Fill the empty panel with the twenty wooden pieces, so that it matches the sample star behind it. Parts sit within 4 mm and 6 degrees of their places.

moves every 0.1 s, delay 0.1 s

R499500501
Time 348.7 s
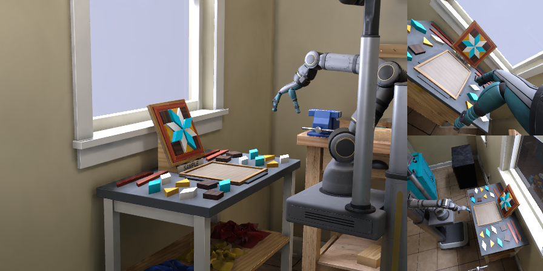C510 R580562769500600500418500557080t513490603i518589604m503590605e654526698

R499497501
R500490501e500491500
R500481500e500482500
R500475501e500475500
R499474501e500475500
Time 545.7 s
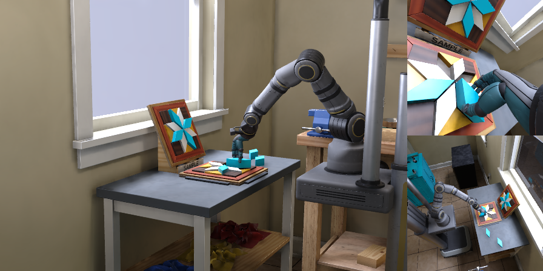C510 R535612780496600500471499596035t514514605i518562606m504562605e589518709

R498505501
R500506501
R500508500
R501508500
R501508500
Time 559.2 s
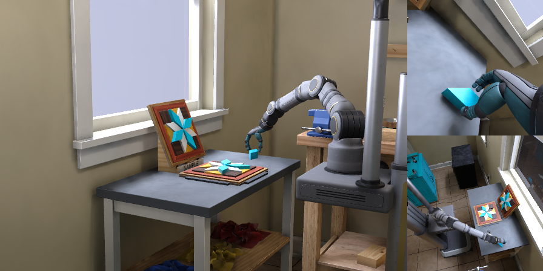C510 R559619861500600500425500567048t513509604i517570605m503569605e616543782

hold
hold
Rt500505500i500495500m500495500
hold
Rt500505500i500495500m500495500
Rt500504500i500495500m500495500
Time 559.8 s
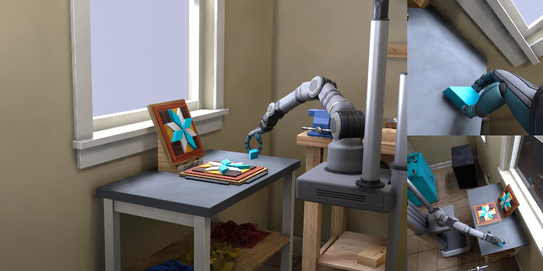C510 R559620861500600501425500567038t513514605i517564605m504564605e616544782

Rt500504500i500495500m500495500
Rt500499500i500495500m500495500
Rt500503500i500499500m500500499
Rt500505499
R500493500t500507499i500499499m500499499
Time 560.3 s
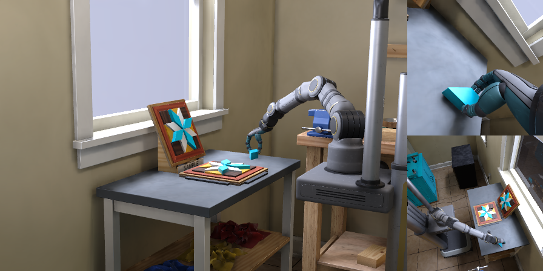C510 R559620861500600501425500567036t513514605i517562605m503562605e616543782

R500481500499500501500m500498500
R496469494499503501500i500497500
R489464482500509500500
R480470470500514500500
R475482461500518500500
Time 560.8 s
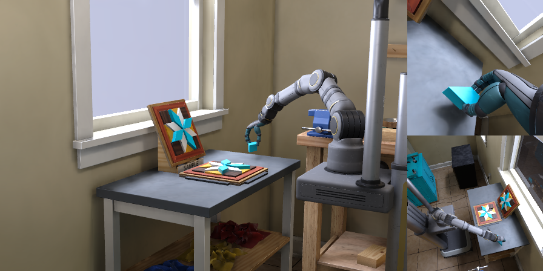C510 R555608855499600500432499573035t513515604i517563606m503563605e613533775

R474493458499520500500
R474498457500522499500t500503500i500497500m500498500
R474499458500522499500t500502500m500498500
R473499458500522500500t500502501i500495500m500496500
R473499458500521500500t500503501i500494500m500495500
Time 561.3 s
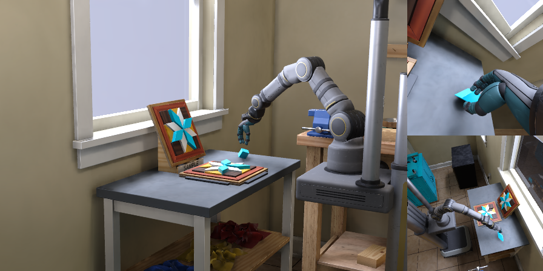C510 R542606834499600500463500593024t513520604i517557605m504558605e596522756

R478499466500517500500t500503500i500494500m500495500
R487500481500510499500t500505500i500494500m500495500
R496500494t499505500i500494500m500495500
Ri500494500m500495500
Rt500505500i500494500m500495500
